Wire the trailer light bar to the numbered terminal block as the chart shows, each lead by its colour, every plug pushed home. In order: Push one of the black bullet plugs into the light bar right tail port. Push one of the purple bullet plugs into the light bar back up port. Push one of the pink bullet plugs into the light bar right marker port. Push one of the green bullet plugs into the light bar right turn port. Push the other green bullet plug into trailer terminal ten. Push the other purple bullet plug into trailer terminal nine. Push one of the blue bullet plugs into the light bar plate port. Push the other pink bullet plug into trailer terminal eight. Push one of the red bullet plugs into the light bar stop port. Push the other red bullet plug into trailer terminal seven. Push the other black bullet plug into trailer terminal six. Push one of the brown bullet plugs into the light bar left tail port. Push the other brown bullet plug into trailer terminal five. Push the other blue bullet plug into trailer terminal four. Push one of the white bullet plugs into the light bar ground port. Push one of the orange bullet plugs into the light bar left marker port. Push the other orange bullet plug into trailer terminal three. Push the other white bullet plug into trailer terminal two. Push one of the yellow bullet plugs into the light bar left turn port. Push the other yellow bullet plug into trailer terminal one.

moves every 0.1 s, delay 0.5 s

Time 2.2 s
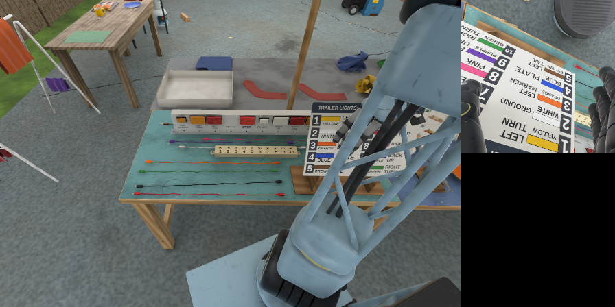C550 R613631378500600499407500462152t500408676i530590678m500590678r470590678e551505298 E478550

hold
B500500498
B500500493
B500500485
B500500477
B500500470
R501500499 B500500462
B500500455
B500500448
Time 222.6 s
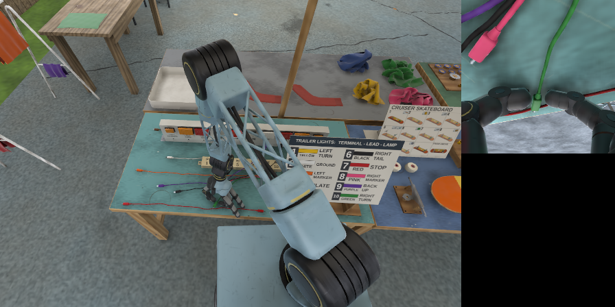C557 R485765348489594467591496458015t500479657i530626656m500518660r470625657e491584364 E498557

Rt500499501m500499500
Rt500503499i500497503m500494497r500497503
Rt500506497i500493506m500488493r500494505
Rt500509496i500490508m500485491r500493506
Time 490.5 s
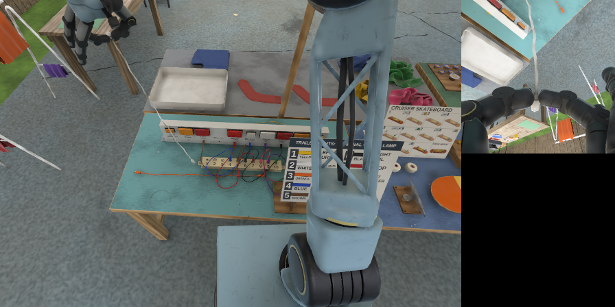C557 R417587401478593528419499441004t500483658i530594677m500510661r470594676e536522331 E498557

hold
hold
hold
hold
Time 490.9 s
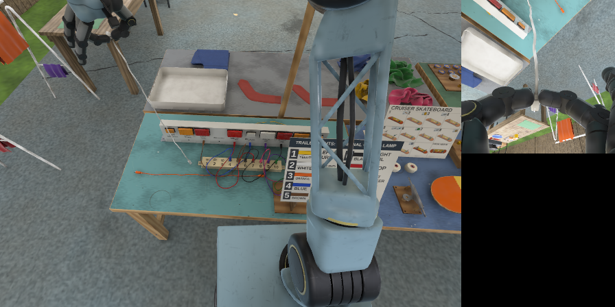C557 R417587401478593528419499441004t500483658i530594677m500510661r470594676e536522331 E498557

R511498491499505500500
R522498481498511500500
R529498474499514500500t500506497m500492495
R529500473499514500500t500507496m500490494
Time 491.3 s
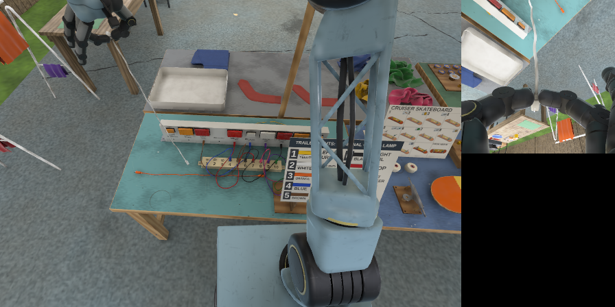C557 R417587401478593528419499441004t500483658i530594677m500510661r470594676e536522331 E498557

R527502476499514499500t500508496m500489493
R527503477499514499500t500509495m500487492
R528503476500514499500m500486491
R528502475500514499500t500510494m500484490
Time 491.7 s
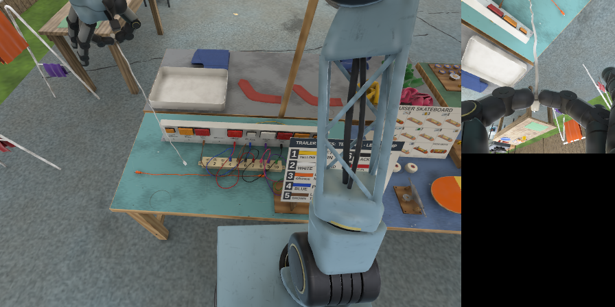C557 R422587396481594529414498449004t500483658i530594677m500510661r470594676e538519326 E498557

R528502476499514499500
R527503477499514499500
R528503476499514499500
R527503475500514499500
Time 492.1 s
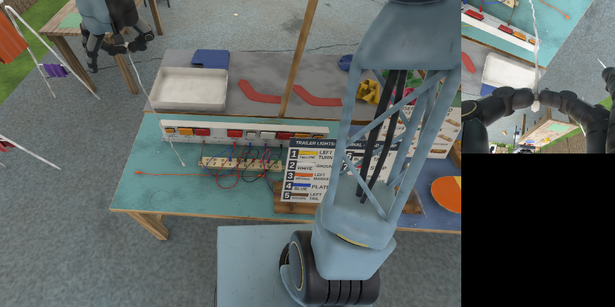C557 R433588387487594532406498466004t500483658i530594677m500510661r470594676e543510311 E498557

R527502475500514499500
R525505477499513499500
R517516486499509499500
R506530495498503499500
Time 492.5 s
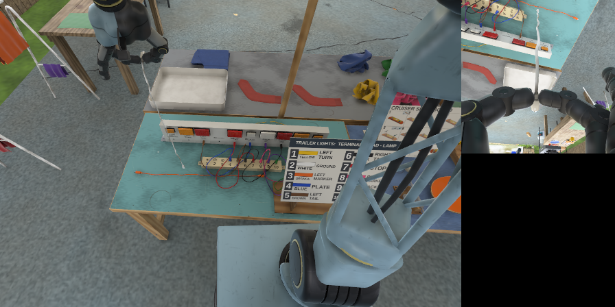C557 R445589377494594534401498485004t500483658i530594677m500510661r470594676e545505294 E498557

R493544502494498500500t500509495m500486492
R484552503490495503500t500508495i500499500m500488492r500499501e505509557
R470551501487491510500t500506497m500492495r500498501
R458545500486488520500t500507496m500490494r500499500
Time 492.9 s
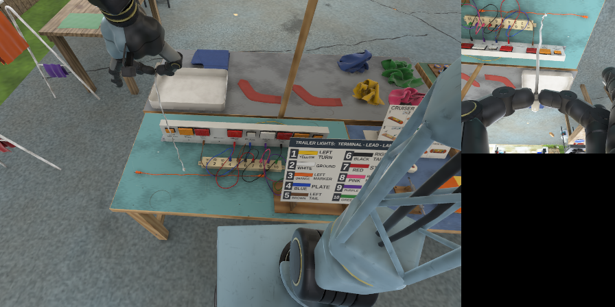C557 R455591368500594534400499504004t500483658i530594677m500510661r470594676e544502276 E498557

R448541501488487528500t500508496i500501500m500488493e513517554
R446542503491489532500t500509495m500487492r500502499e511519551
R447544507497493531500t500510494m500485491e505521550
R449546509502497528500m500484490e499524550
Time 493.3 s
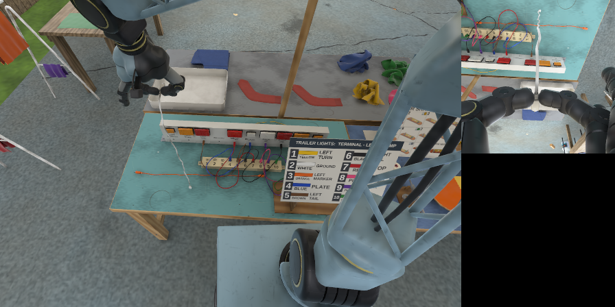C557 R452609368498597526400498501004t500483658i530593677m500510661r470594677e545503287 E498557

R459540508505500521500e491520539
R473530506506502512500e483511519
R484522505507503506500
R487519505507504503500
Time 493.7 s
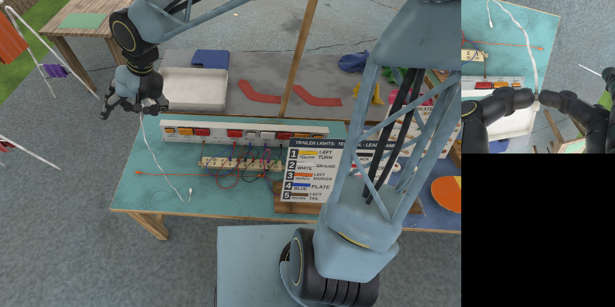C557 R430626367461592508408462489004t500483658i530594677m500510661r470594676e548510310 E498557

R487520506506504503500
R487520507506503502500
R494518507505503500500
R500515507505504498500
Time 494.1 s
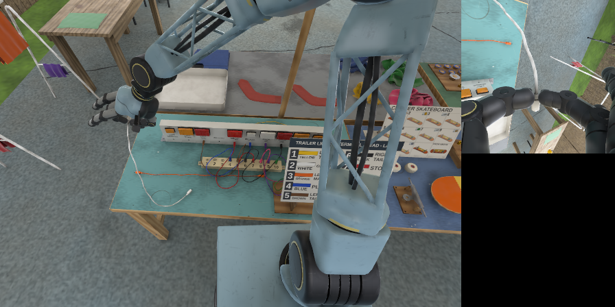C557 R415641370442580512419443486004t500483658i530594677m500510661r470595676e544518325 E498557

R503513508505504497500
R502514508504504496500
R503514508504504496500
R503515508504504496500
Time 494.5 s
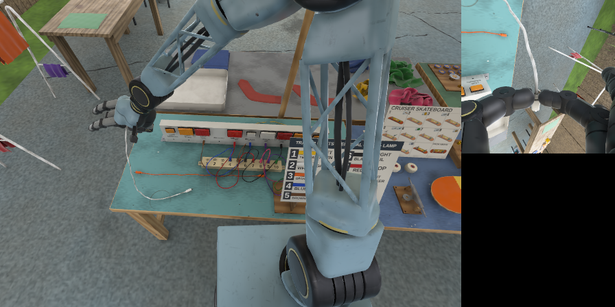C557 R410650373440577520420442485004t500483658i530594677m500510661r470595676e533519325 E498557

R503514507504504496500
R504515508504504495500
R508517509504505494500
R511518509503505492500
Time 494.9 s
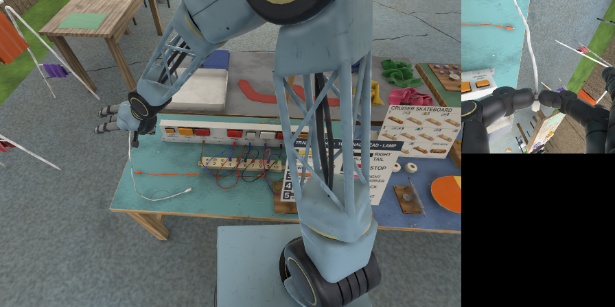C557 R411656376444579527417446487004t500483658i530594677m500510661r470595676e522518320 E498557

R513519509502505491500
R514519510502505491500
R515521510502505490500
R523529512501507488500
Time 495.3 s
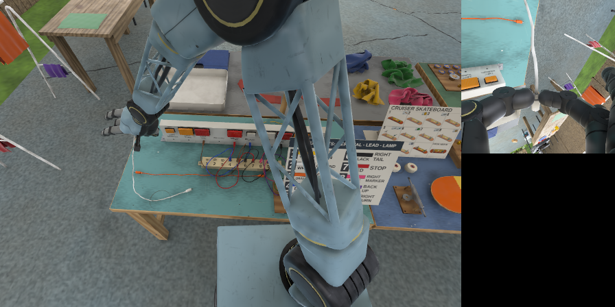C557 R413663379450580533413451488004t500483658i530594677m500510661r470595676e510519313 E498557

R536541515499508485500
R546550518499507487500
R550551519
R553551517
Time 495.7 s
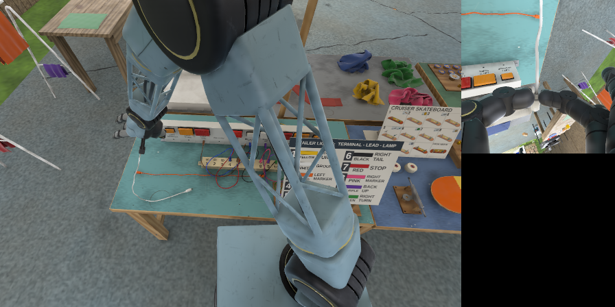C557 R418671383462584538408462493004t500483658i530594677m500510661r470595676e498522307 E498557

R553550517
R552551517
R551550519e501530544
R553545524e506530546
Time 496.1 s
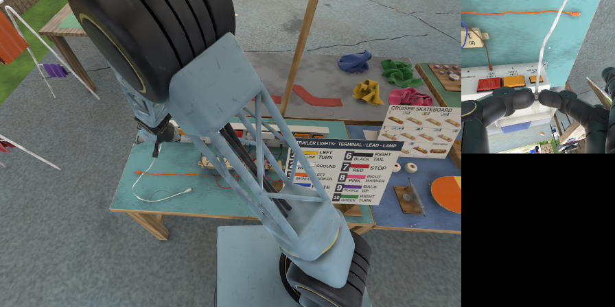C557 R433687389480590540403478502004t500483658i530594677m500510661r470595676e485529305 E498557

R554540530e515530550
R552534538
R549532543
R539539539
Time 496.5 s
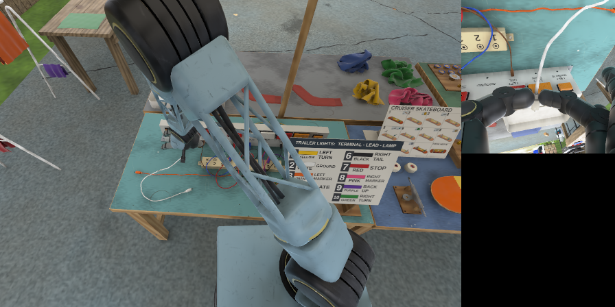C557 R453708396481590540402478502004t500483658i530594677m500510661r470595676e483539320 E498557

R527553528
R513565517
R504567513
R502556514
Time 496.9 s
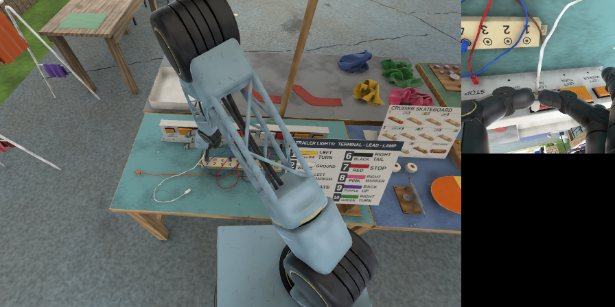C557 R474723409481590540402478502004t500483658i530594677m500510661r470595676e488551340 E498557

R502541517
R501522513t500511494i500500499m500483489
R499509506
Rt500510494m500484490
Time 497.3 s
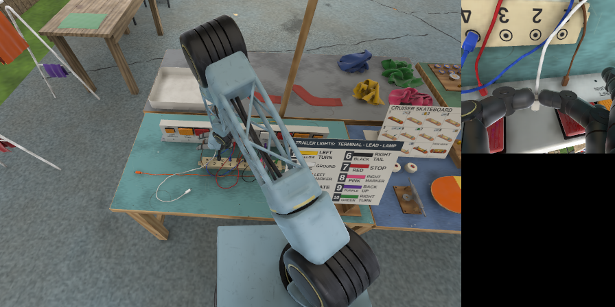C557 R483745420481590540402478502004t500483658i530594677m500510661r470595676e493569358 E498557

Rt500507496m500488493r500499501
Rt500506497i500500501m500491495
R501499501r500499500
R502497504499501500500
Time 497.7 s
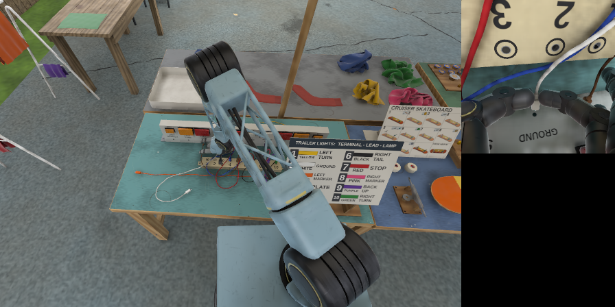C557 R484760425481590540402478502004t500483658i530594677m500510661r470595676e491587365 E498557

R502496506i500499500
R502498507
R500501505
R499502505
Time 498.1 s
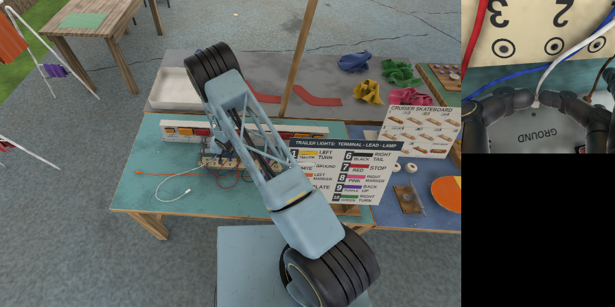C557 R484760425481590540403478502004t500483658i530595676m500510661r470594677e491587365 E498557

R499501504
hold
R500500501m500490495r500501500
hold
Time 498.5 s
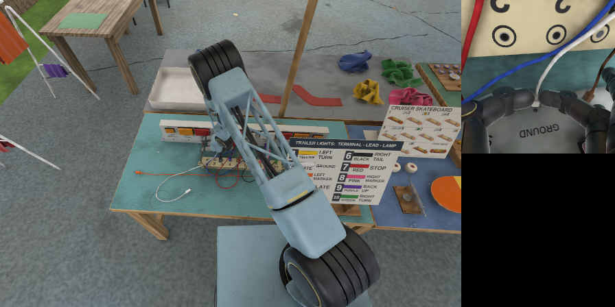C557 R484759428481590539403478503004t500483659i530594677m500510661r470594676e494586366 E498557

hold
R501499499500501500500t500507496i500501500m500488493
R501498497t500508495m500487492
R501496496t500507496i500499500m500488493
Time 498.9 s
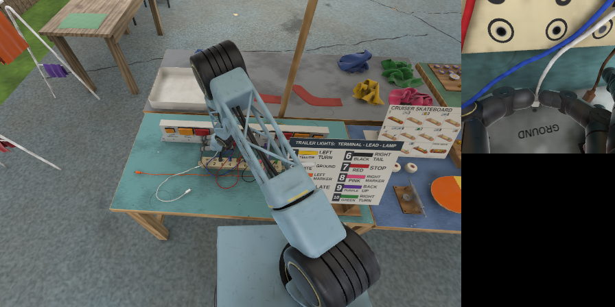C557 R484759429481590539403478503004t500483659i530594676m500510661r470594676e494587367 E498557

R501495498t500506497m500491495r500499500
R501494500i500499500
R502495501
R501498501
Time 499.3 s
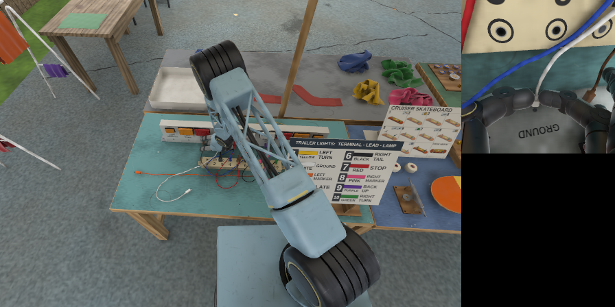C557 R484759429481590539403478504004t500483659i530595676m500510661r470595676e494587367 E498557

R501500502
R500501503t500507496i500501500m500489494r500501500
R500501503t500508496m500488493
Rt500509495m500486492
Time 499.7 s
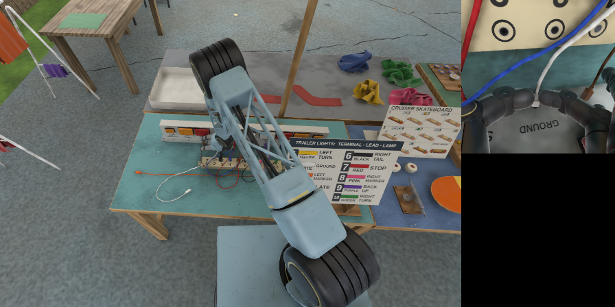C557 R484757428481590540403478504004t500483659i530593676m500510661r470594676e494585366 E498557

R500500502499501500500m500485491
Rt500511494m500483490
Rm500483489
hold
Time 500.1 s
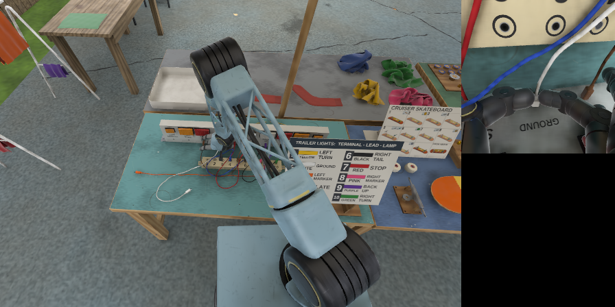C557 R485757429481590540403478503004t500483659i530594676m500510661r470594676e495585367 E498557

R501500503
R501500505
R501500506
R501500507
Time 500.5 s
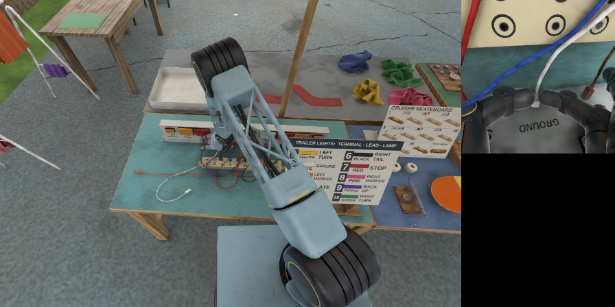C557 R484758429481590539402478504004t500483659i530595676m500510661r470595676e495585367 E498557

R500500507
R500500507
R500500507500500501500
R501502507502497500500
R501503507503495500500
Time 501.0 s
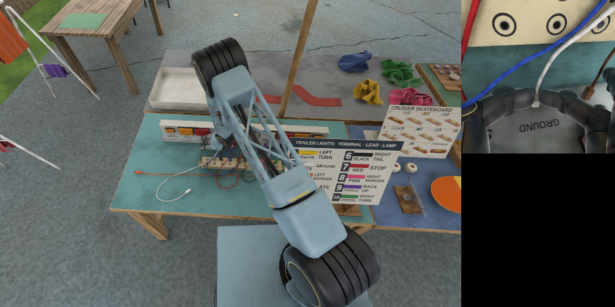C557 R485758429481590539402478503004t500483659i530595676m500510661r470595676e496585367 E498557

R500504507503493500500
R500503507502494500500
hold
R499501507
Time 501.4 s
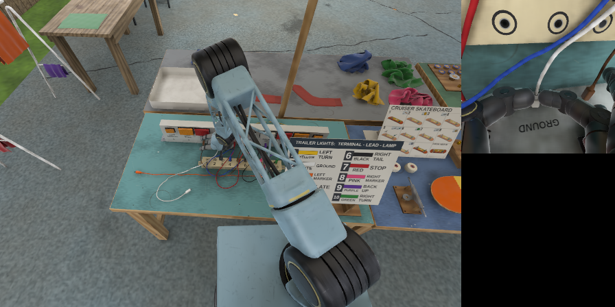C557 R485758430480590540402478501004t500483659i530595676m500510661r470595676e496586368 E498557

R499501507
hold
R499500507
R499500507
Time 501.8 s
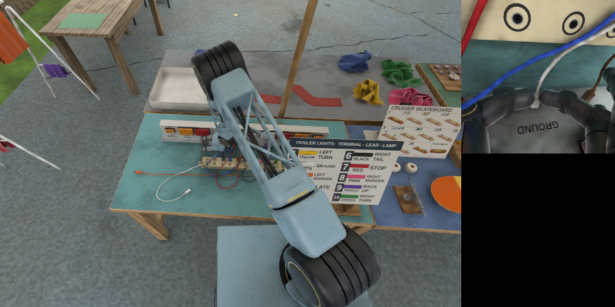C557 R485759431477588541403478492004t500483659i530595676m500511661r470595676e495588368 E498557

hold
hold
R498500507
R497500508
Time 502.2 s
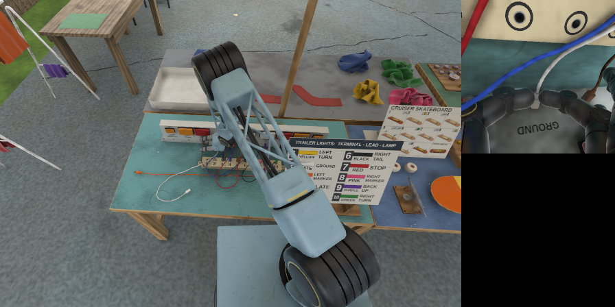C557 R485759431477588541403478492004t500483659i530595676m500511661r470595676e495588368 E498557

R495501508
R495501506
R495499506
R497497507
R499497507
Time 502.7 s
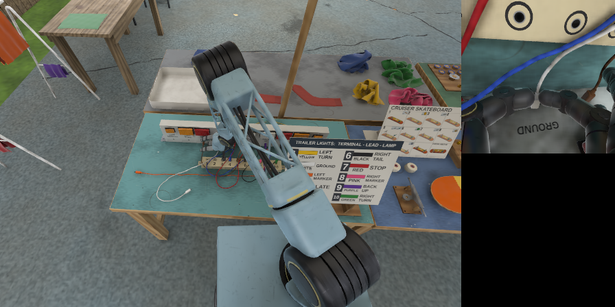C557 R485759431477588541403479492004t500483659i530595676m500511661r470595676e495588368 E498557

R500498508
R501499508
R501501508
R499502508
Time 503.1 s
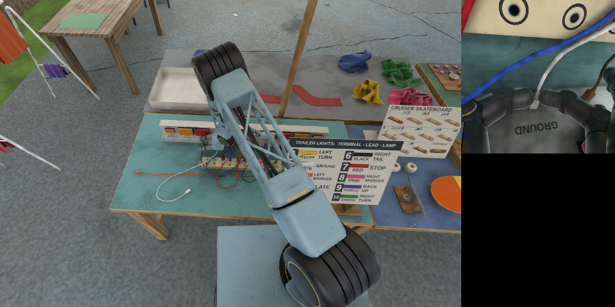C557 R484759432477588541403479492004t500483659i530595676m500510661r470595676e495588368 E498557

R497502508
hold
R497500508
R498499508
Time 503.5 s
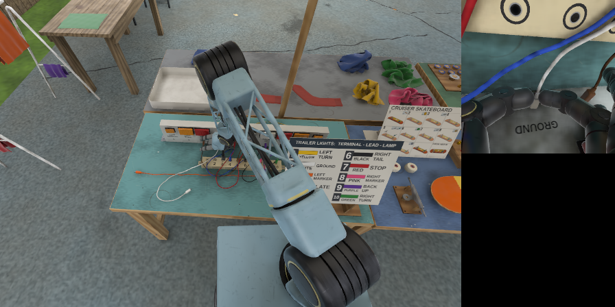C557 R484759432477588541403479492004t500483659i530595676m500511661r470595676e496588369 E498557

R498499509
hold
hold
R498499508
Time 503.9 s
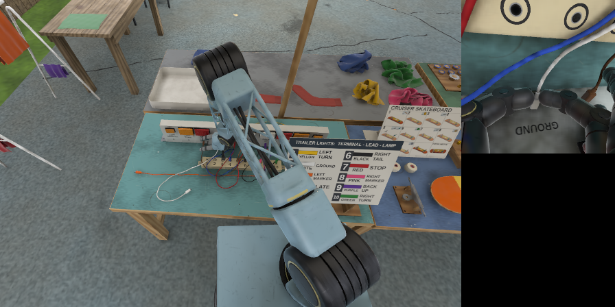C557 R484760432477588541403479492005t500483659i530595676m500511661r470595676e496589369 E498557

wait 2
R499500502500496500500t500510494i500502499m500485490r500503499
R498499503501493501500t500503497i500514493m500495495r500514493
Rt500496499i500523486m500507498r500524485
Rt500493500i500521486m500511499r500521486
R498499503500499500500t500493501i500516489m500512501r500516489
Rt500494501i500510492m500508501r500510492
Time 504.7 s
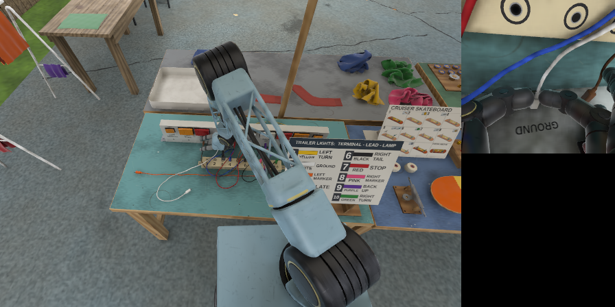C557 R484760432477588541403479492004t500483659i530595676m500511661r470595676e496588369 E498557

Rt500497499m500503500
Rt500500499
Rm500499500
R502494497
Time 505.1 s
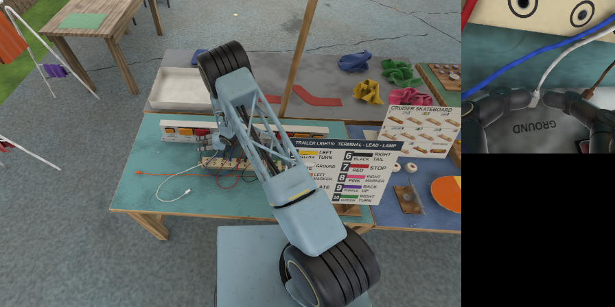C557 R484759433474588540403478486016t500478658i530617663m500518659r470617663e498588369 E498557

R505482492
R506465486
R504450480501499499500
R490450476501495497500
R467462474501488495500
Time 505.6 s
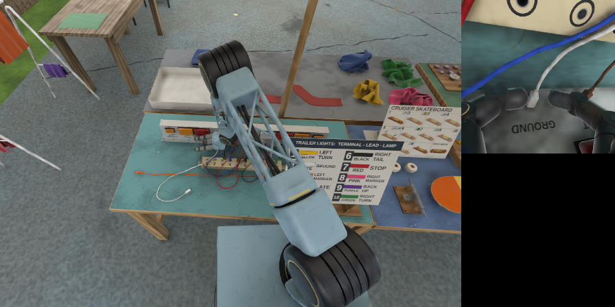C557 R483759433474588540404478485024t500475657i530624657m500523660r470625657e499588370 E498557

R447480474501481493500
R436494476500476491500
R432502477500473489500
R432505479500471489500
